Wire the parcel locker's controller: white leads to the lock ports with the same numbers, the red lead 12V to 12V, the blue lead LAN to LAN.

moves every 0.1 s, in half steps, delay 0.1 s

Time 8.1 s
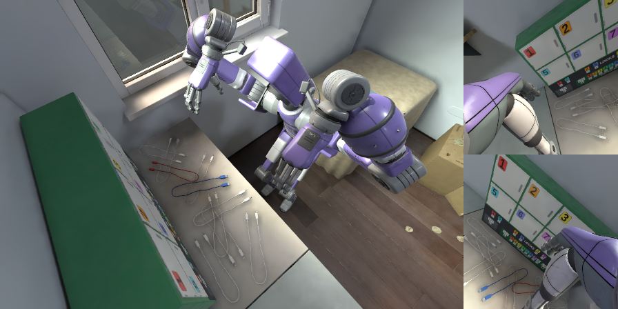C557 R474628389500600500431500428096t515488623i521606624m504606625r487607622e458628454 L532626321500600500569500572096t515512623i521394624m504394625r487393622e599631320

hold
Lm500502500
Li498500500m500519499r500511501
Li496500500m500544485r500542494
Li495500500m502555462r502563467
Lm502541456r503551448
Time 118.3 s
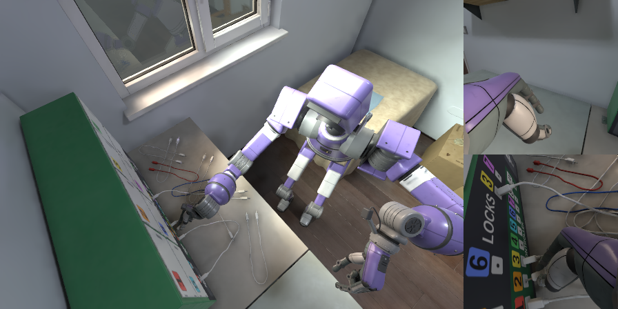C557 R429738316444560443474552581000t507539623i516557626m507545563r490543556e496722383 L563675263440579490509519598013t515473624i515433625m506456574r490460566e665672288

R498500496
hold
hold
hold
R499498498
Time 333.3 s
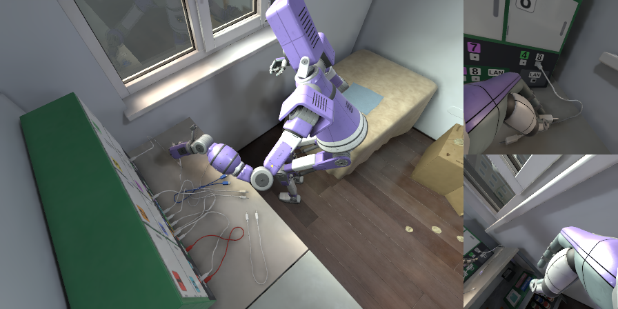C557 R551719536453536419414500551013t515527624i515566625m506544574r490541566e643732514 L417720408456564563582500557000t515463624i516441626m507455564r490458557e521713356

L567462424499466498500
L567466421501464497500
L567468419501462497500
L566470417500462500500
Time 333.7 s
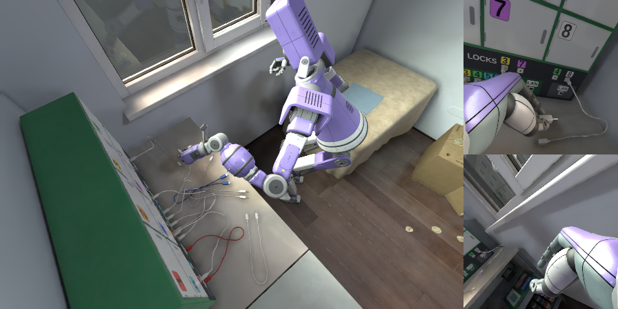C557 R551719536453536419414500551013t515527624i515566625m506544574r490541566e643732514 L430711392442564551566500575000t515463624i516441626m507455563r490457556e533708345

L563472421500462500500
L565474420499460498500
L561478422499460498500
L559484418499460498500e533516499
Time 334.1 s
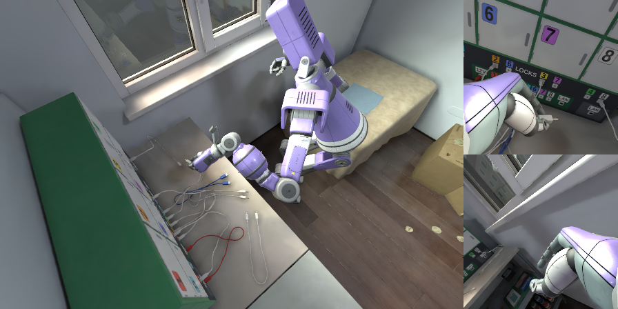C557 R551719536453536419414500551013t515527624i515566625m506544574r490541566e643732514 L444705375430564533543500590000t515463624i516441626m507455563r490457556e542709342

L557492417499462498500e534516501
L556498416499460498500e533520503
L555504414501460497500e532522506
L553510410501460497500e532522506
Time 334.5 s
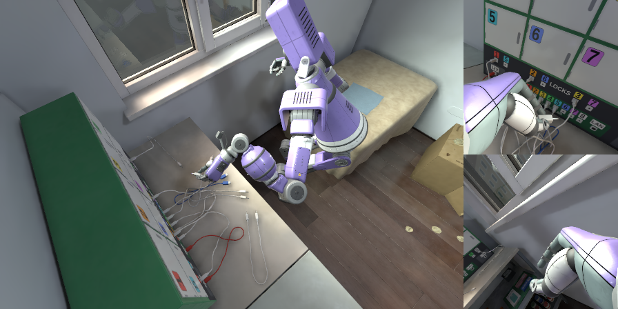C557 R551719536453536419414500551013t515527624i515566625m506544574r490541566e643732514 L457702354424564509512500599000t515463624i516441626m507455563r490457556e551714343

L550516409499460498500e533522508
L549518410500460500500e533520508
L549520408500460500500e533516508
L549520406499462498500e530514507
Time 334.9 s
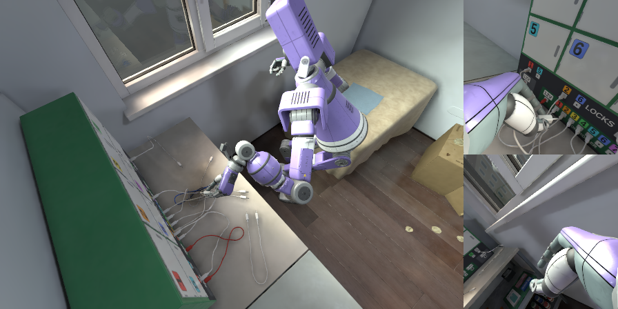C557 R551719536453536419414500551013t515527624i515566625m506544574r490541566e643732514 L467704337424564491488500599000t515463624i516441626m507455563r490457556e557718344

L547520407499464498500e525512505
L539522404499466498500e518508504
L526524401500466500500t503486495r500500499e507502501
L503526400500468500500e488492495
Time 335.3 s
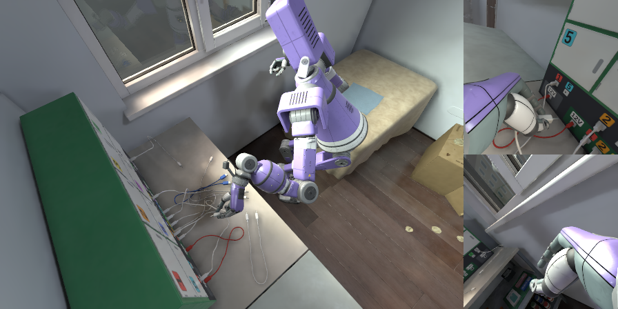C557 R551719536453536419414500551013t515527624i515566625m506544574r490541566e643732514 L476708317429564471463500593000t515463624i516441626m507455563r490457556e562720345

L480530403500470500500e468482489
L455530411500474500500e448472486
L440528423498478501500e435464486
L435526434498482501500
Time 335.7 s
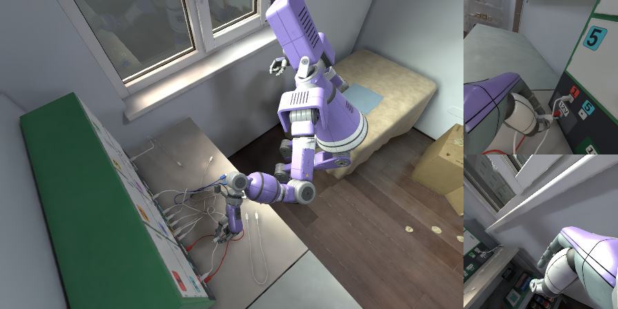C557 R551719536453536419414500551013t515527624i515566625m506544574r490541566e643732514 L472715293438565456442499581000t516463624i516441626m507455563r490457555e553715343

L442522448500488500500
L453516461500492500500
L467510474
L483504488
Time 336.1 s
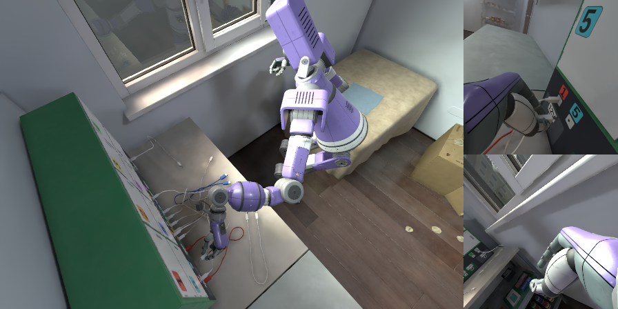C557 R551719536453536419414500551013t515527624i515566625m506544574r490541566e643732514 L462719283442565451435500576000t516463624i516441626m507455563r490457555e544710342

Lt500488496i502513495
Lt500492498i502509497
Lt499494498i501507497r500500501
Lt500493498i501507498m499500501r500501502
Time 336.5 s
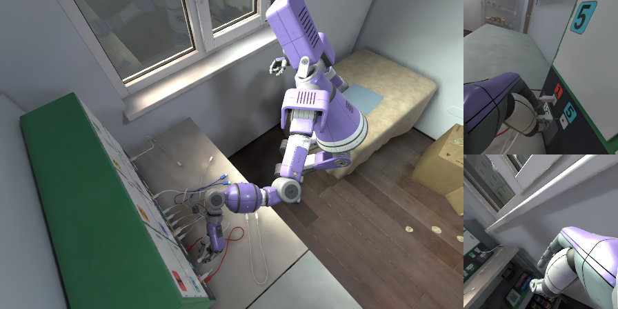C557 R551719536453536419414500551013t515527624i515566625m506544574r490541566e643732514 L460720282442564450435500576000t515463625i516441626m507455563r490457555e542709342

hold
L496502502499502498500m500501502
L491502500498504496500
L487500497
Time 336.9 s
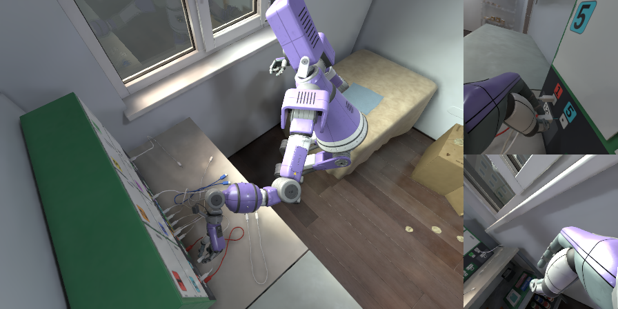C557 R551719536453536419414500551013t515527624i515566625m506544574r490541566e643732514 L460720282442564451436500576001t515464625i516440626m506455564r490458557e542709342

L491500496
L494500496
L496500497
L498502496
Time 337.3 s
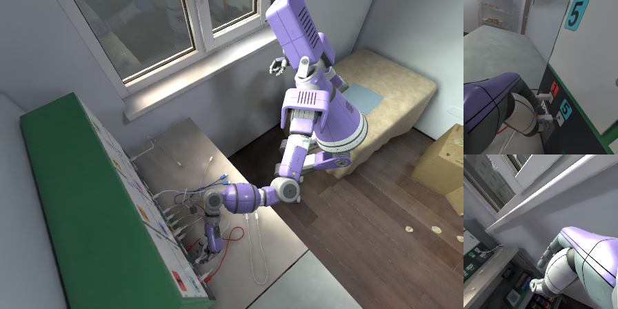C557 R551719536453536419414500551013t515527624i515566625m506544574r490541566e643732514 L458720281442565451437501577000t515464625i516440626m507456565r490458557e540708342

L497504495
L497502495
L495500496
L495500498
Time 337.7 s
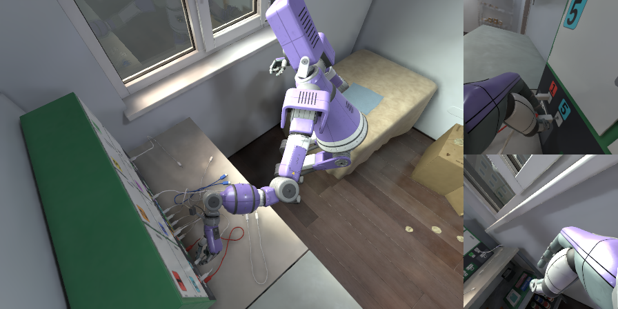C557 R551719536453536419414500551013t515527624i515566625m506544574r490541566e643732514 L457720280442565451437501577000t515464625i516440626m507456565r490458557e540707342

hold
hold
L499500498t501492497i502509497
Lt501490497i502511497m500499499
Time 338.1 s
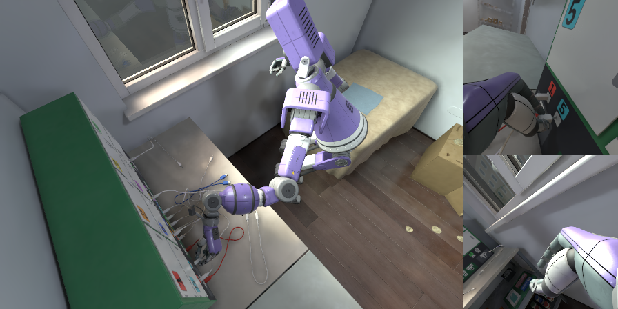C557 R551719536453536419414500551013t515527624i515566625m506544574r490541566e643732514 L457720280442565451437501577000t515463625i516440626m507456565r490458557e539707342

L497500499t502483494i503518493
L495500498t503474489i505526488
L491500496t504467484i506532483
L491502496m500500499r500499499
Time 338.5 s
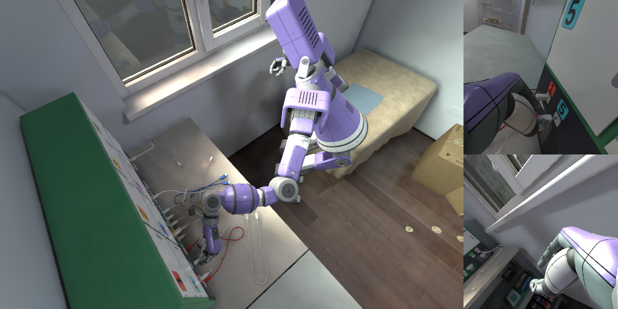C557 R551719536453536419414500551013t515527624i515566625m506544574r490541566e643732514 L457720280442565451436501577000t515463624i516441625m507455564r490458557e539707342

L491502496
L489502496i506532483
L489500496r500500499
L487502497
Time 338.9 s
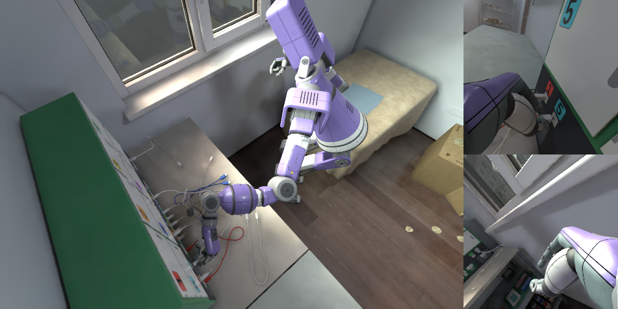C557 R551719536453536419414500551013t515527624i515566625m506544574r490541566e643732514 L456720279442565451436501577000t514462624i516441625m507455563r490457556e538706342

L487502496
L484504495500502500500
L484504495
L487504496
